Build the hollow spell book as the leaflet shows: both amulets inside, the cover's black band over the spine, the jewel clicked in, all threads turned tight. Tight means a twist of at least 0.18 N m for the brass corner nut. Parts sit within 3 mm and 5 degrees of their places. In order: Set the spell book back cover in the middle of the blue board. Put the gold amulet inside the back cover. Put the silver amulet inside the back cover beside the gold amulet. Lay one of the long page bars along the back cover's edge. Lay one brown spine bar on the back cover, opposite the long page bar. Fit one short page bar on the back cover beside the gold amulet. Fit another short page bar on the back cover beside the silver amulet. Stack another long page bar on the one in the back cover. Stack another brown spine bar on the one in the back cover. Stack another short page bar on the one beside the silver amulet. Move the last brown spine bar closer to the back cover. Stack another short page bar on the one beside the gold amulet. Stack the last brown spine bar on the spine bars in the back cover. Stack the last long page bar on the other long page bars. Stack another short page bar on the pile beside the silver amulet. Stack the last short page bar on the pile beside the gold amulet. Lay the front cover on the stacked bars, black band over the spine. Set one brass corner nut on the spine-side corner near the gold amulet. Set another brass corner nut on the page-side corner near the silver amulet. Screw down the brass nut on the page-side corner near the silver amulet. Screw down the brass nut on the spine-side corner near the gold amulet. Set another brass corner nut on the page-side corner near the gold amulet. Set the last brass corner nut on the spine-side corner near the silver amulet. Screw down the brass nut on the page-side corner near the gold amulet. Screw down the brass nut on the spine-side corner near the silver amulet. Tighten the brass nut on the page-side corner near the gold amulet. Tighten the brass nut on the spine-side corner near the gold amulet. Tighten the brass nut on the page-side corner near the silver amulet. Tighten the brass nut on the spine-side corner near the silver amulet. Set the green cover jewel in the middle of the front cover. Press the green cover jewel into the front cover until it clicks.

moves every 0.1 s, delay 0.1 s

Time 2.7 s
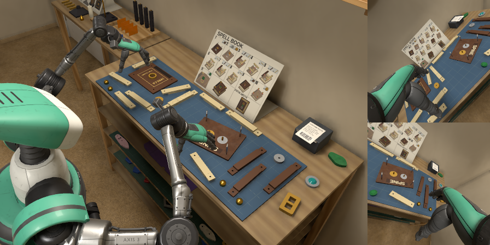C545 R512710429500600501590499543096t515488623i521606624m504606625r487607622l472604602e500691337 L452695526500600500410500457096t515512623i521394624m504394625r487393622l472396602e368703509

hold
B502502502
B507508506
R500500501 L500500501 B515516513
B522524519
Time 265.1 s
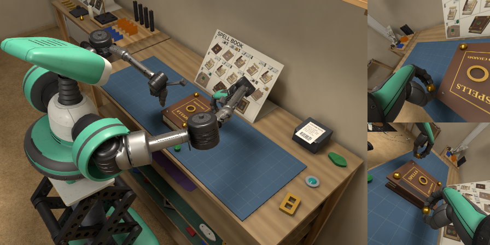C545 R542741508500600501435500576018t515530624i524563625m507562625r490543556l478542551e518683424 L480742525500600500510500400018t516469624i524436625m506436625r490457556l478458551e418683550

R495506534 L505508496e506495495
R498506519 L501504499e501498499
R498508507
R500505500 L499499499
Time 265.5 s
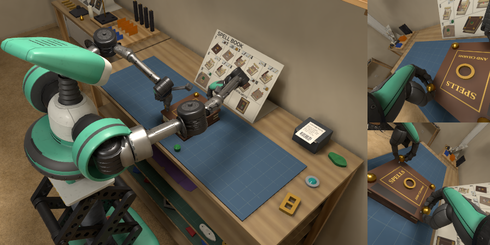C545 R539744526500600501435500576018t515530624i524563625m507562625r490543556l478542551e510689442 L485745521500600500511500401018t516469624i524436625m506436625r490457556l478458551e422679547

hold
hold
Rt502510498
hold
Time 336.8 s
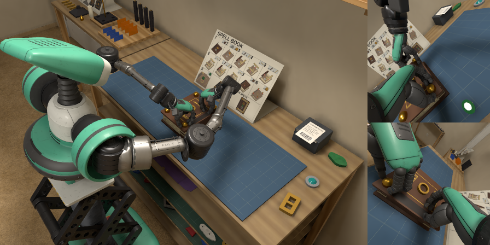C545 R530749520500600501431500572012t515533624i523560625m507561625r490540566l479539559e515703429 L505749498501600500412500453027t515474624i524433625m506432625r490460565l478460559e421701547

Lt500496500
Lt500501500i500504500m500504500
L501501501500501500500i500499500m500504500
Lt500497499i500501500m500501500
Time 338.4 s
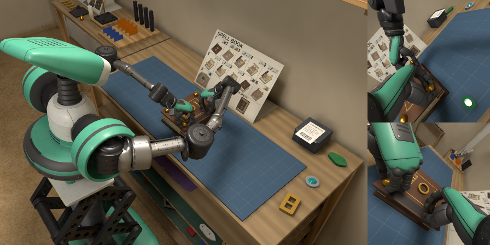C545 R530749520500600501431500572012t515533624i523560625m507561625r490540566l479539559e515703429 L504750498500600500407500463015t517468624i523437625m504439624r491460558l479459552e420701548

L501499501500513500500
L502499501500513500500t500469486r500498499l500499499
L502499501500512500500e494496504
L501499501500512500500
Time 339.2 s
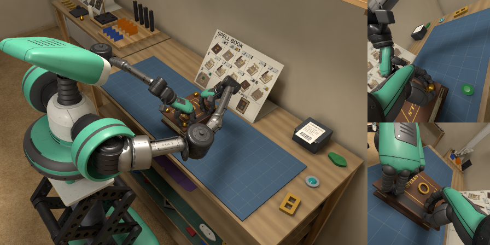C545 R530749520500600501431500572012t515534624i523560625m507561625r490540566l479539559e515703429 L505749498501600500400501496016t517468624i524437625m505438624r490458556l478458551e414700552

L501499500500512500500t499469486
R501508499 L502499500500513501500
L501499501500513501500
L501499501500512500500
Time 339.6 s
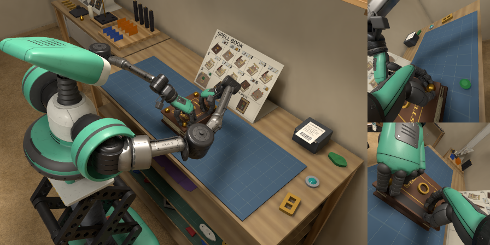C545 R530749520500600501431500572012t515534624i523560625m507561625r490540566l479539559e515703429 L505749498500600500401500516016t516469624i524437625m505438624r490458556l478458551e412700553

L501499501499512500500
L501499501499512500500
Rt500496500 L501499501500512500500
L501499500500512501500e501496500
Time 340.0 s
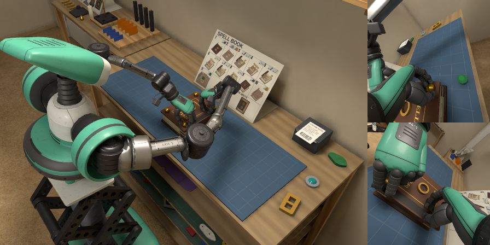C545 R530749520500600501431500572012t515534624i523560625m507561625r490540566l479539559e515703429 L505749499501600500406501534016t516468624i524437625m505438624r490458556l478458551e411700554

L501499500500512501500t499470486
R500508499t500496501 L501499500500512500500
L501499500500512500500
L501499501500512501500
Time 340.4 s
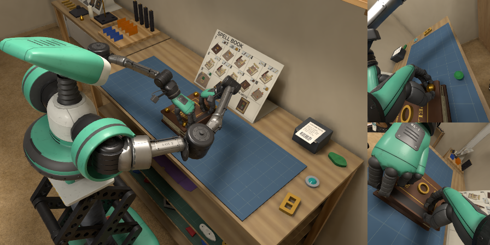C545 R530749520500600501431499572012t515533624i523560625m507560625r490540566l479539559e515703429 L505749499501600500413501550016t516468624i524437625m505438625r490458556l478458551e411700554

Ri501500501 L501499500500512501500
Rt500497502 L501499500500512500500
L501499501500512500500
Rt500498501 L501499501500512501500
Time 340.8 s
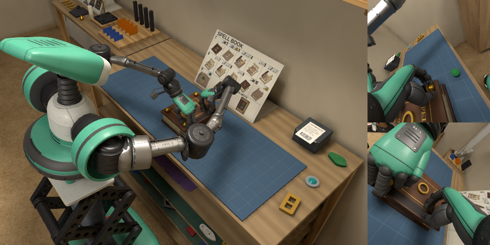C545 R530749520500600501431499572012t515533624i524559625m507561625r490540566l479539559e515703429 L505749499501600500424501564016t515468624i524437625m505438625r490458556l478458551e412701553

Ri500502500 L501499500500512501500
L501499500500513501500
L501499500500512501500
L501499500500512500500
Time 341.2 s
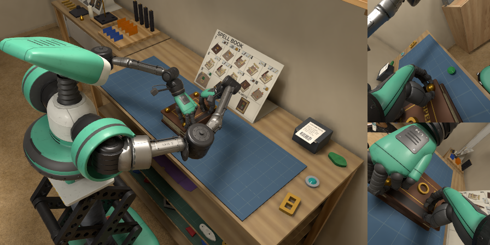C545 R530749520500600501431500572012t515533624i524560625m507561625r490540566l479539559e515703429 L505749499501600500435501576016t515468624i524437625m505438625r490458556l478458551e414703552

L501499500500512500500
L501499500501512501500
L501499500501512501500
L501499500500512500500
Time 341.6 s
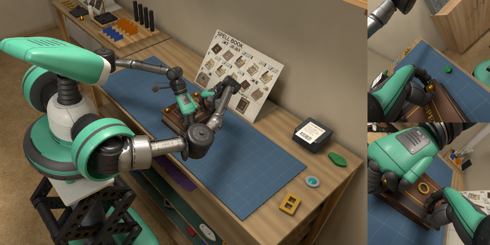C545 R530749520500600501431500572012t515533624i524560625m507561625r490540566l479539559e515703429 L505749499501600500451500587016t515469624i524437625m505438625r490458556l478458551e417704550

L500499500500512500500
L500499500500511501500t500470487m500515493e509497495
L501499500500507501500
Ri499500500
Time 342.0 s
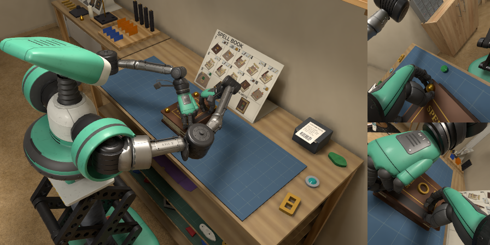C545 R530749520500600501431500572012t515533624i524560625m507561625r490540566l479539559e515703429 L505749499501600499465501594016t514468623i524438625m505437625r490458556l478458551e420705548

hold
hold
L501499500501499500500t500480493i499510497m501510496
L501499501501498500500t500495499i500503499m500503499
Ri501500500 L501499501500498500500t500501500i500499500m500499500
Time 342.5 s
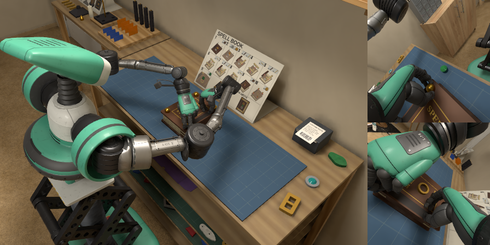C545 R530749520500600501431500572012t515533624i523560625m507561625r490540566l479539559e515703429 L505749498501600499466501594016t514469624i524438625m505438625r490458556l478458551e420704547

L500500501500498500500t500501500i499498500m499498500
L500500501500498500500t500501500i499498500m500498500
L501500500500497501500t500499500i499500500m500500499
L501499500500492501500t500502500i500498500m500498500
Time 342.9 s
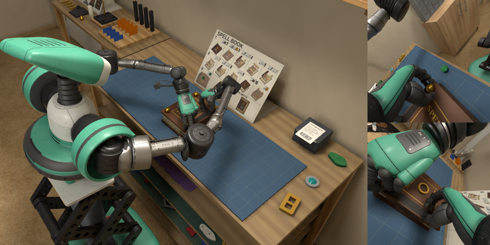C545 R530749520500600501431500572012t515533624i524560625m507561625r490540566l479539559e515703429 L505749498501600500464501593021t514471624i524435625m504435625r490458556l478458551e420704548

L501498500501484501500t500502499m500498500
L501498501501470500500
L501500501500458500500t500502500i500501500r500501501l500501501e481486514
L500501500500453500500i500501500m501500500r500503503e484488511
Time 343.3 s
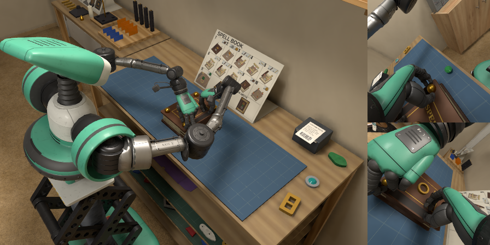C545 R530749520500600501431500572012t515534624i524560625m507561625r490540566l479539559e515703429 L505748499500600501441499581025t514473623i524433625m504433625r490458556l478458551e416702551

L500500499500453500500t501501501i500499500r500502506l501502505e491506504
L501500500500452499500m501500500e498516498
L502500501500450499500i500499500
L502500501500448500500r500500502l500500502
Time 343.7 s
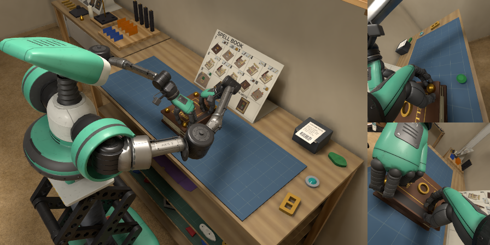C545 R530749520500600501431500572012t515533624i524560625m507561625r490540566l479539559e515703429 L504749498499600501403499525027t515475624i524433625m505433625r490460561l479460555e412703553

L501501500500448500500m501499500r500500502
L501501500500458500500r500500502l500501502
L501502501501471500500t500499500m501500500r500500503l500501503e520501486
R500508499 L501502501501485501500t500495500i500504500m500504500
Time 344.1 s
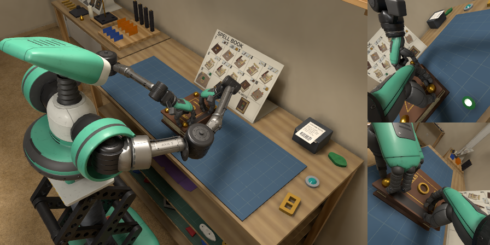C545 R530749520500600501431500572012t515534624i524560625m507561625r490540566l479539559e515703429 L505749498500600499410500456027t515475624i524432625m506432625r490460564l478461557e420706547

Rt501498501
L500500501500499501500t500495500i500504500m500504500
Ri499500500 Lt500501500i500504500m500504500
Lt500497499i500501500m500501500
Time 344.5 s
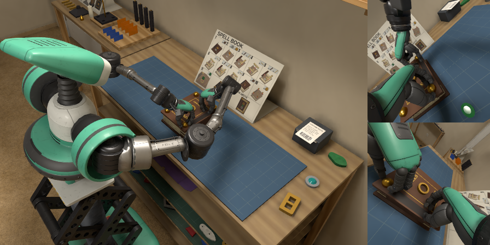C545 R530749520500600501431500572012t515534624i524560625m507561625r490540566l479539559e515703429 L505749498500600500417500444021t515472625i524435626m506436625r490460566l478461559e423705545

L501501501500501500500t501483495i499507498m499507497r500500498l501499499
Lt503470489i498513495m499512494r500500497l501499497
Rt501497501i501500500 Lt504465485i497516494m499515493
Lr500500497l501500497
L501499501t504470488m500513495r500500497
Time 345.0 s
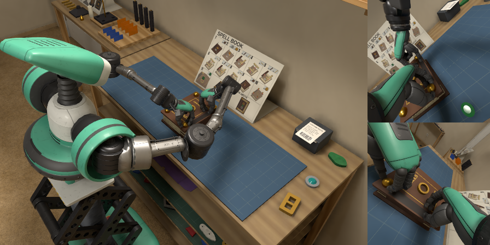C545 R530749520501600501431500572012t515534624i523560625m507561625r490540566l479539559e515703429 L505749498500600500416500445017t515469624i524437625m506438624r490460564l479460557e423706545

Rt502497501 Lt504467486i498517494m500514494r500500497l500500498
L501499501500503500500t504468486r500500497l500500498
L501499501500508500500t503475491i498512496m500510496l500500498
L501499501500512500500t502476491m500509496r500499497l500499498
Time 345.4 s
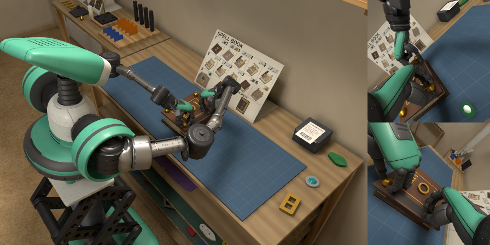C545 R530749520500600501431500572012t515534624i524560625m507561625r490540566l479539559e515703429 L505749498500600500415500447016t515469624i524437625m506439625r490460560l479460554e422706545

Rt501496501 L501499500500513500500t502475491i498512496l500499498
L501499500500512500500t502473489i498513495m500510495
L501499500500512500500t502476491i498512496m500509496r499499499l500499499
L501499501500512500500i498512496l500499499
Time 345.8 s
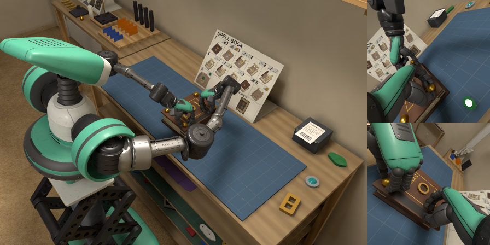C545 R530749520500600501431500572012t515533624i524560625m507561625r490540566l479539559e515703429 L505749499500600501407500462017t515469624i524437625m506438625r490459557l479459552e419705548

L501499501500512500500t501476491r500499499
L501499500499512500500
L501499500499512501500
L501499500500512500500r499498499
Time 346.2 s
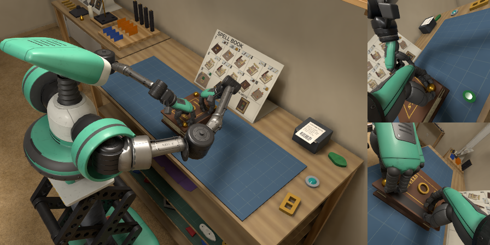C545 R530749520500600501431500572012t515533624i524560625m507561625r490540566l479539559e515703429 L505749499500600501402500479017t515469624i523437625m506438625r490458556l478458551e416705550

L501499500500512500500e495495504
L501499500500512500500
Rt501497501 L501499501500512500500
L500499501500512500500
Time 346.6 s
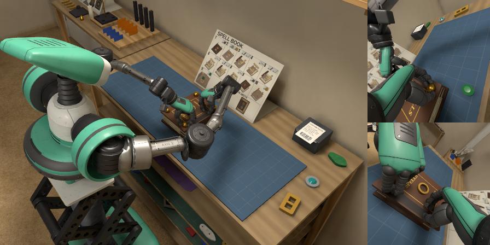C545 R530749520500600501431500572013t515533625i524560625m507561625r490540566l479539559e515703429 L505749499500600501400500495017t515469624i523437625m506438625r490457556l478458551e414704552

L501499501500512500500
L501499500500512500500
L500499500500512500500
L500499500499512501500
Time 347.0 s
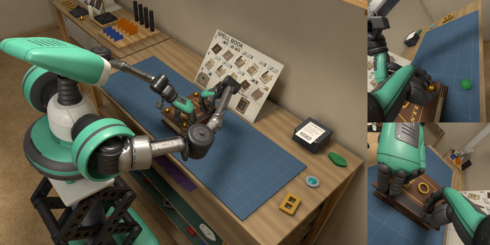C545 R530749520500600501431500572012t515533625i524560625m507561625r490540566l479539559e515703429 L505749499500600501401500515017t515469624i524437625m506438625r489457556l478458551e412704553

L501499500499512501500
L501499500500512500500
Rt500497501 L500499500500512500500
L500499500500512500500
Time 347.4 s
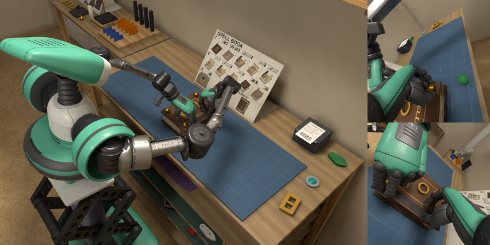C545 R530749520500600501431500572012t515533625i524560625m507561625r490540566l479539559e515703429 L505749499500600501406500533017t515469624i524437625m506438625r489457556l478458551e411704553

L501499501500512500500
L500499501500512500500
L500499500500512500500
L501499500500512500500
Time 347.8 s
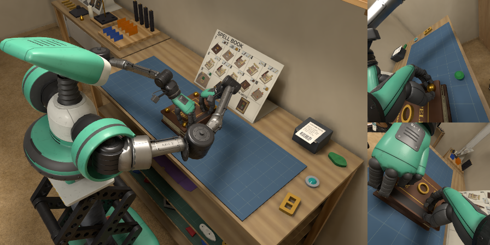C545 R530749520500600501431500572012t515533625i524560625m507561625r490540566l479539559e515703429 L505749499501600501412500547017t515469624i524437625m506438625r489457556l478458551e411705553

L501499500500512501500
L500499500500512501500
Rt499497500 L500499500500512500500e504498498
L501499500500512500500
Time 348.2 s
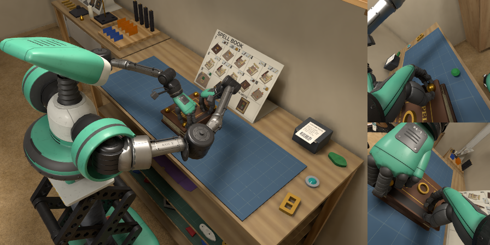C545 R530749520500600501431500572012t516533625i524560625m507561625r490540566l479539559e515703429 L505749499500600501423500564017t514469624i524437625m506438625r489457556l478458551e412705552

L501499500500512500500
L500499500500512500500
Rt499497501 L500499500500512500500
L500499500500512501500
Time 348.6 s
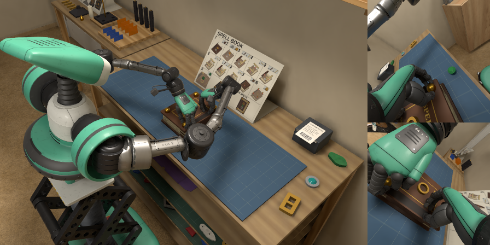C545 R530749520500600501431500572012t515533624i524560625m507561625r490540566l479539559e515703429 L505749499501600501436500577017t514469624i524437625m506438625r489457556l478458551e414706551

L500499501500512501500
L501499500500512500500
Ri499500500 L501499500500512500500
L500499501500512500500
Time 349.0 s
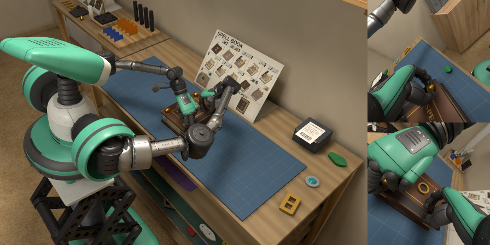C545 R530749520500600501431499572012t515533624i524560625m507561625r490540566l479539559e515703429 L505749499501600500451500587017t514469624i524437625m506438625r489457556l478458551e417707549

L500499500500512500500
L500499500500509500500
hold
Lt503474490i498514495m500512494
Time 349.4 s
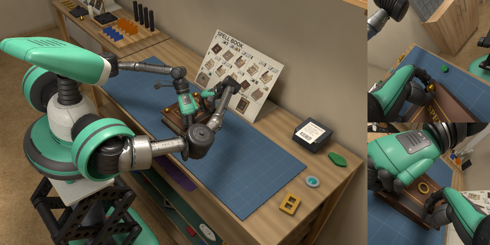C545 R530749520500600501431499572012t515534624i523560625m507561625r490540566l479539559e515703429 L505749499501600500464500593017t514469624i524437625m506438625r489457556l478458551e420707547

Lt503471488i498516494m500513493
Ri501500500 Lt503472489i498515495m500513494
L500499500500499501500t501487496i499507498m499506498
Ri501500501 Lt500501500i499499500m499500500
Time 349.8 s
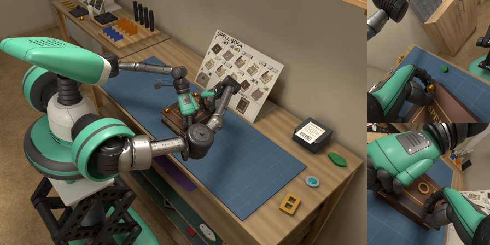C545 R530749520500600501431499572012t515534624i523560625m507561625r490540566l479539559e515703429 L505749499501600500466501594016t514469624i524437625m507438625r489457556l478458551e420707547

Rt498497501 L500499501500498500500t500501500i499498500m500499500
Lt500501500i500498500m500498500
L500500501500498500500t500501500i500498500m500498500
L501500500500498500500
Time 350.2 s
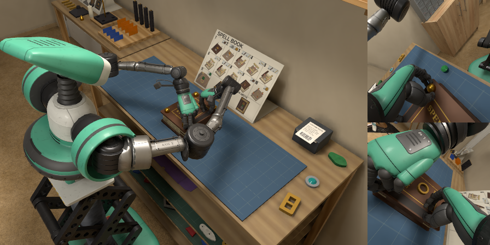C545 R530749520500600501431499572012t515533624i524559626m507561625r490540566l479539559e515703429 L505749499501600500464500593022t514471624i524434625m506435625r489457556l478458551e420707547

L501499500500493500500t501502500i500498500m500498500
Ri500502500 L501498500500487501500i500499500e493495507
L501499501500474501500
L501500501500461501500t500501500r500502502l500501502
